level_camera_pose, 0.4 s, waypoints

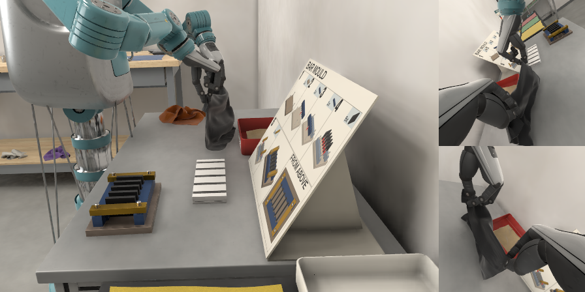R -41 233 1048, 0 100 0, 98 0 21, 0, tips 14 37 125, 17 50 125, 6 45 62. L -27 231 1210, 0 100 0, -54 0 84, 0, tips 13 -48 120, 22 -47 123, 4 -55 125. Base. Camera 383, -1 34 94, 100 3 0
R490558512500600500598500521000t500500500i500500500m500500500 L493558552500600500446500584000t500500500i500500500m500500500 B500500500

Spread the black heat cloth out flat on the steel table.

R479566512500600500598500521000t504534483i506468481 L484566552t506481490i497513493m500511494
